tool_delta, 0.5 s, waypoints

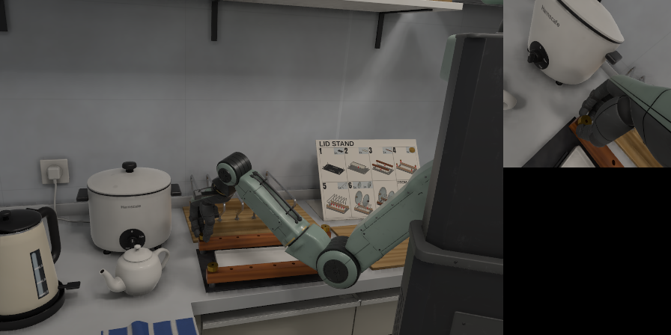R -113 548 1084, 0 100 0, -55 0 84, 18, tips 21 38 148, 31 73 150, 8 76 150, -13 52 68. Base. Camera 619, 1 30 95, 100 -5 0

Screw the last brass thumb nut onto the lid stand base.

R498499500500500500518t499490500i500512499m500510499r500499504 B500500500
